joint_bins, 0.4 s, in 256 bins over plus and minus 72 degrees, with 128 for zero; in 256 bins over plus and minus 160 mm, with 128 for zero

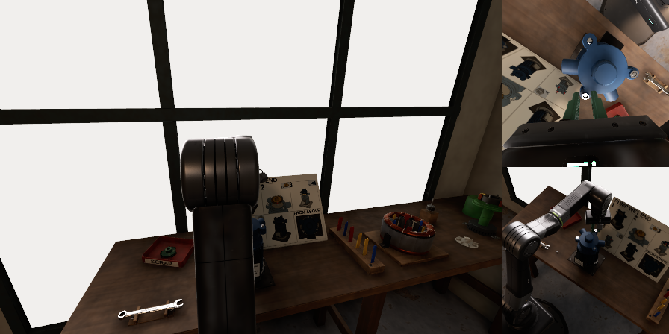R joints -2 26 63 0 91 136, 565 -43 988, 0 0 -100, -73 68 0, 21. Torso joints 264. Base. Camera -76 -9 1350, 95 -9 -30, -10 -100 0

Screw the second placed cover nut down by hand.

128 128 128 128 128 40 49 128 128 128 128
